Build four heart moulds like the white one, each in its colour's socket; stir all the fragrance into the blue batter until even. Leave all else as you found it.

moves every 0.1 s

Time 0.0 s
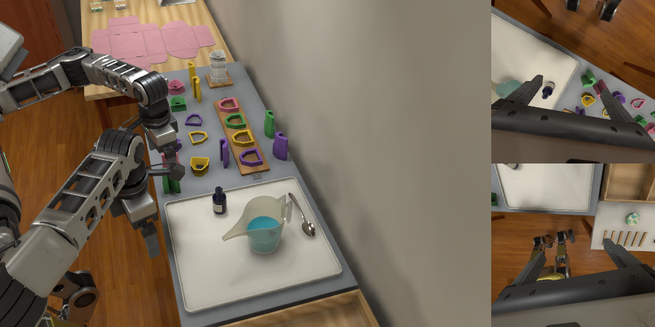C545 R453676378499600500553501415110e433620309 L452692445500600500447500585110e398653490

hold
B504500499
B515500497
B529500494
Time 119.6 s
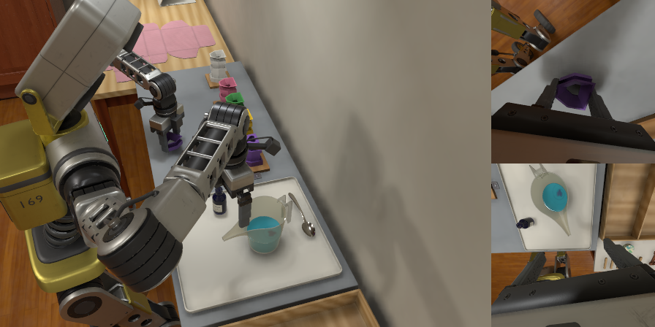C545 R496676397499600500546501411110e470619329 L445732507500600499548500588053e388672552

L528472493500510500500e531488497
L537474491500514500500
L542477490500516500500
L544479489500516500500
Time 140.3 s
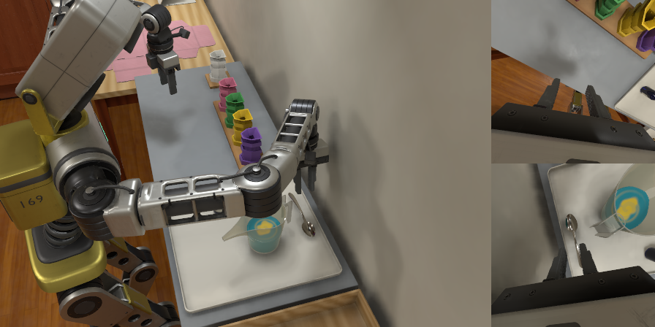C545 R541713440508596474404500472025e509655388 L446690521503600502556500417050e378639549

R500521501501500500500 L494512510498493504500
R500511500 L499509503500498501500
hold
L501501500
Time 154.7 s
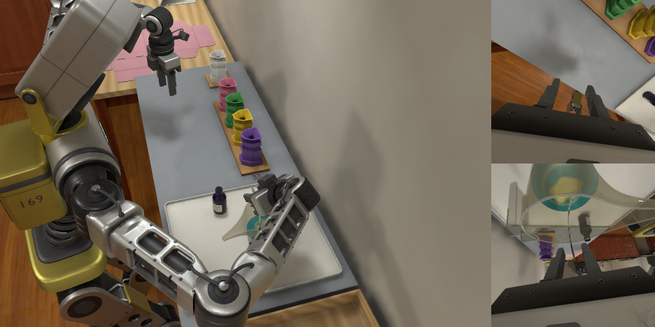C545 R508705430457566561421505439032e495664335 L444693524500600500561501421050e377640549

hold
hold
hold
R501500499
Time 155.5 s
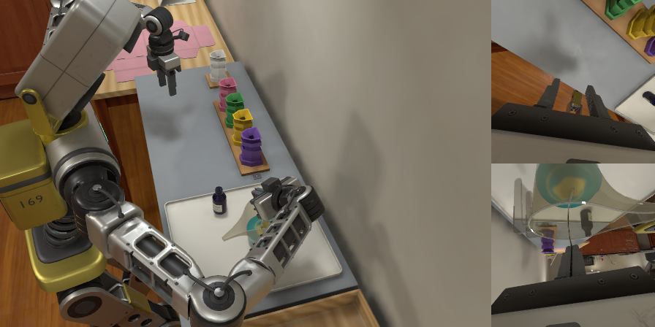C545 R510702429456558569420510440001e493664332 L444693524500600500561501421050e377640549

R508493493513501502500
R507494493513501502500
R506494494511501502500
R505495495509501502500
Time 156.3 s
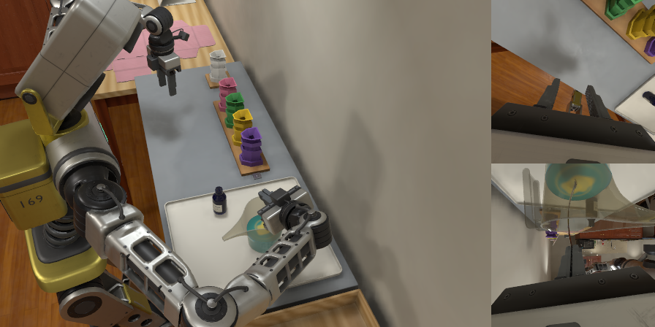C545 R514699425456541580418519445001e489666329 L444693524500600500561501421050e377640549

R500500501
R499500507
R498500512501500501500
R491500507
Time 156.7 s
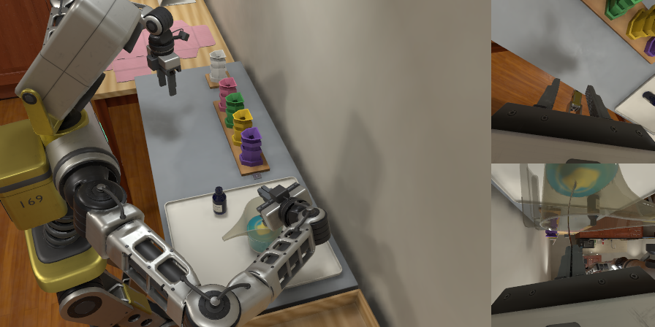C545 R513699428455540580418519445001e491667330 L444693524500600500561501421050e377640549

R485500498
R489499487
R498499481
R508500483
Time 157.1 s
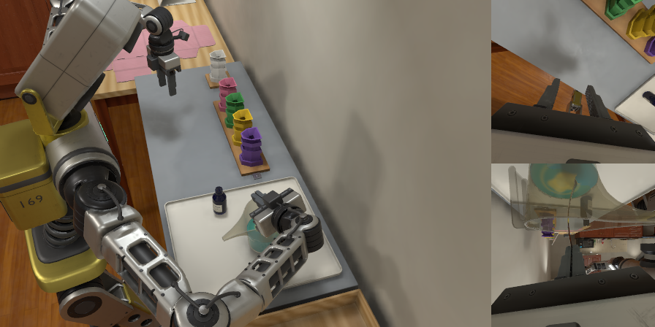C545 R509699424456540580418519446001e487666326 L444693524500600500561501421050e377640549

R516501488
R520501499
R518500509
R511499517e514499514
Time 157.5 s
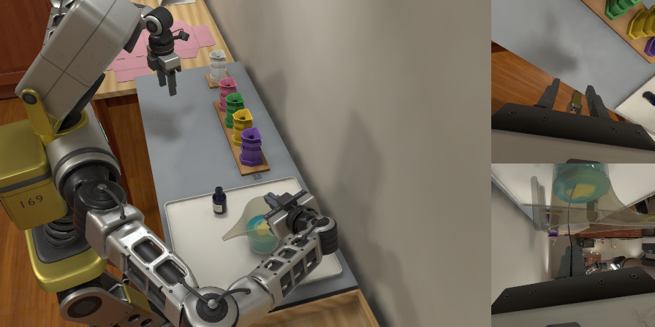C545 R517699424455539580418519445001e490667329 L444693524500600500561501421050e377640549

R502500520e510499511
R492500517
R483500511
R481499501
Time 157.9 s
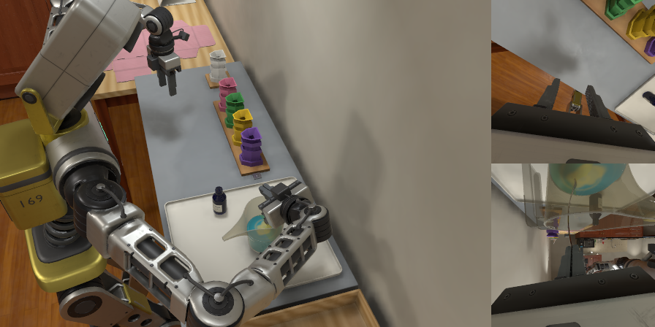C545 R513699430455540580418519445001e492667331 L444693524500600500561501421050e377640549

R482500492
R489500484
R497500480
R508500482
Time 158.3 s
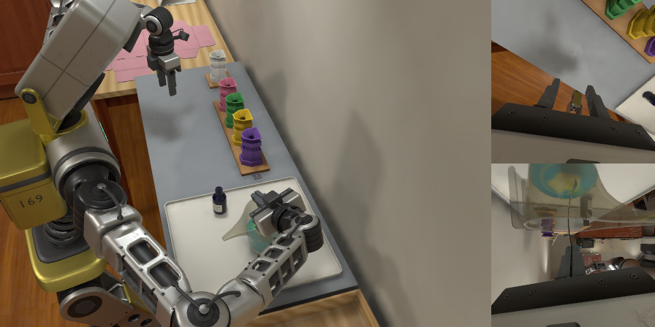C545 R510699423456540580418519446001e487666326 L444693524500600500561501421050e377640549

R517500488
R520500499
R518500509
R511500516
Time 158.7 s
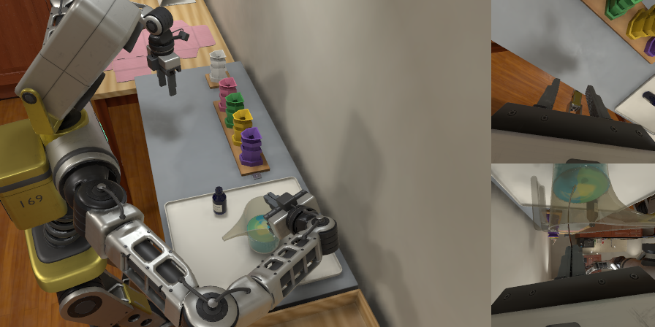C545 R517699423455539580418519445001e490667329 L444693524500600500561501421050e377640549

R502500520
R492500518
R484500512
R480500501
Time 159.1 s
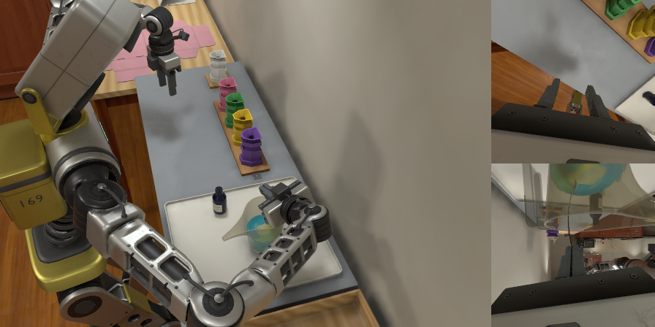C545 R514699430455540580418519445001e492667331 L444693524500600500561501421050e377640549

R481500491
R489500483
R498500480
R509500483
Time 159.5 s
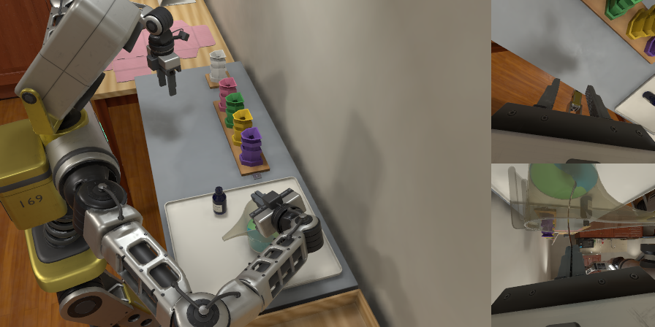C545 R510699423456540580418519446001e486666326 L444693524500600500561501421050e377640549

R516500488
R520500499
R518500509e515499514
R511500517e514498514
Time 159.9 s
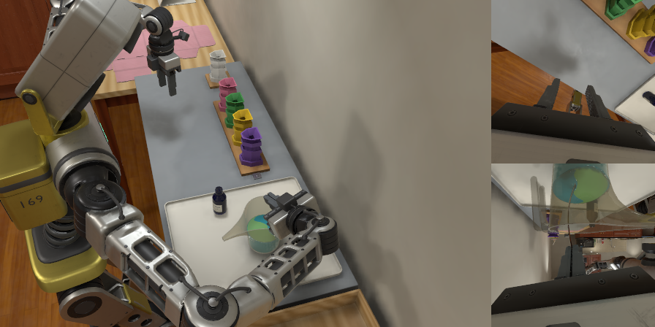C545 R517699424455539580418519445001e490666329 L444693524500600500561501421050e377640549

R503499520e510501511
R491500517e504503505 L500499500
R483500511
R480500501
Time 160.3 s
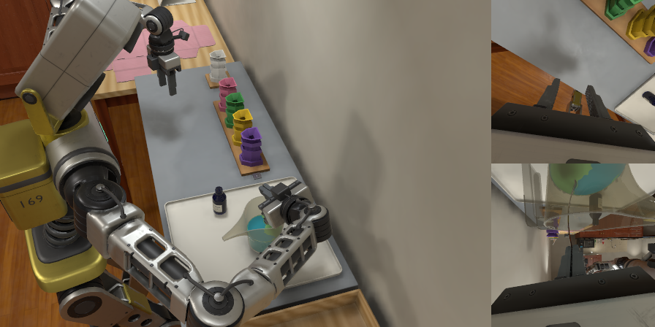C545 R513699430455540580418519445001e492667331 L444693524500600500561501421050e377640549

R482500492
R489500484
R498500480
R509500482
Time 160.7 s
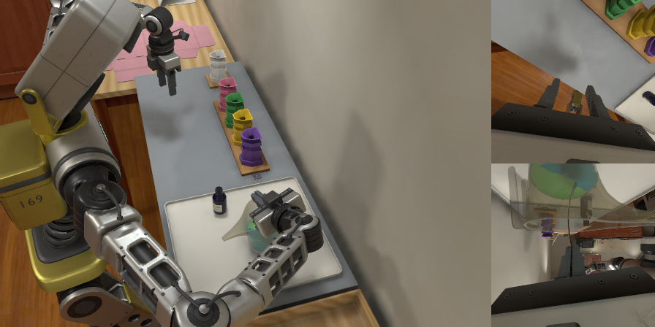C545 R510699423456540580418519446001e487666326 L444693524500600500561501421050e377640549

R516500488
R519500499
R518500509
R512500516
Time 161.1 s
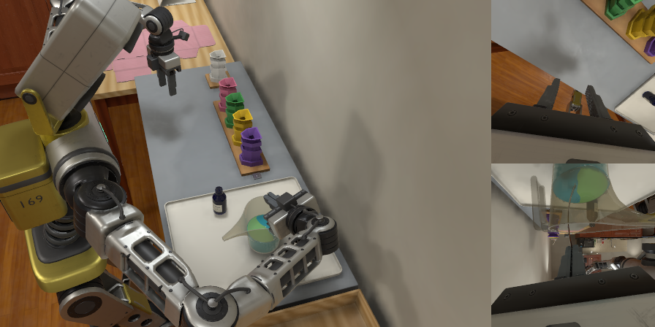C545 R517699423455539580418519445001e490667329 L444693524500600500561501421050e377640549

R503500520
R491500518
R483499512
R480500501
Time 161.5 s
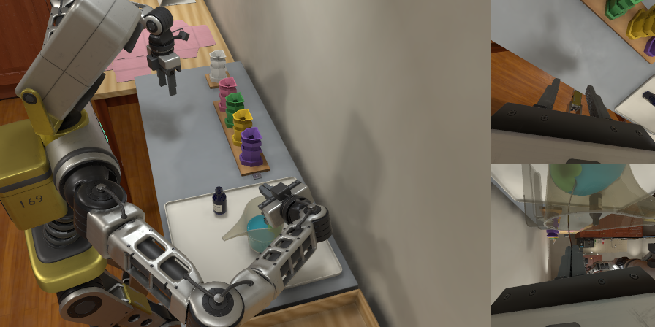C545 R513699430455540580418519445001e492667331 L444693524500600500561501421050e377640549

R482500491
R489500483
R498500480
R509500482
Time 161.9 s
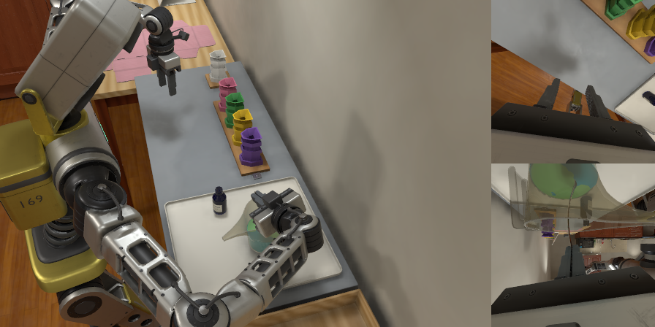C545 R510699423456540580418519446001e486666326 L444693524500600500561501421050e377640549

R516500488
R519500499
R518500509e514501514
R512500517e514499514
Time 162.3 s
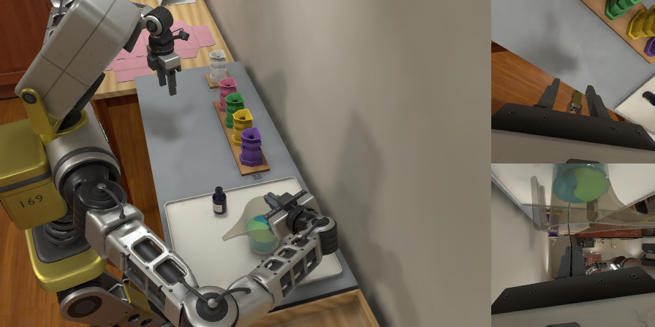C545 R518699423455539580418519445001e490667329 L444693524500600501561501421050e377640549

R502500520
R491500518
R483499512
R481500501
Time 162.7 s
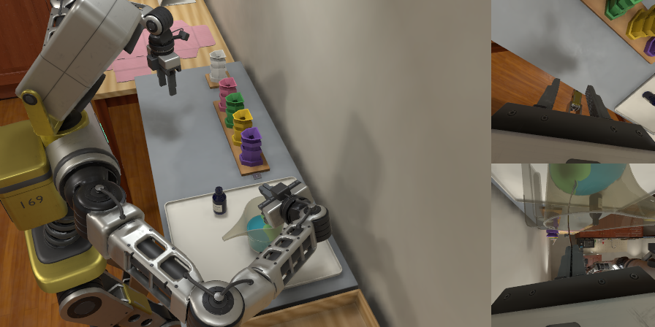C545 R513699430455540580418519445001e492667331 L444693524500600500561500421050e377640549

R482500491
R489500483
R498500480
R508500482
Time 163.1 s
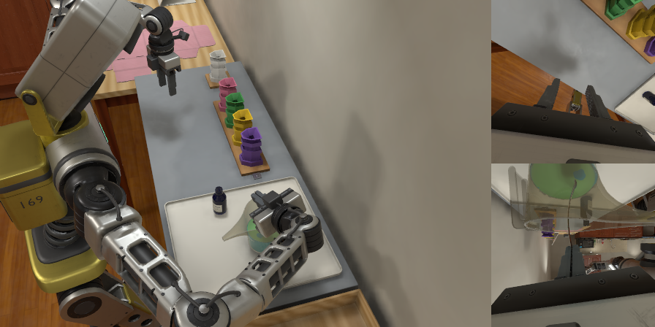C545 R510699423456540580418519446001e487666326 L444693524500600500561501421050e377640549

R516500488
R520500499
R519500509
R511500517
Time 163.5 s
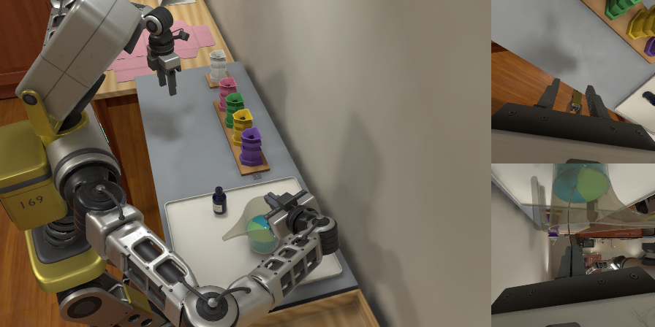C545 R517699423455539580418519445001e490666329 L444693524500600500561501421050e377640549

R503500519
R500500513
hold
hold
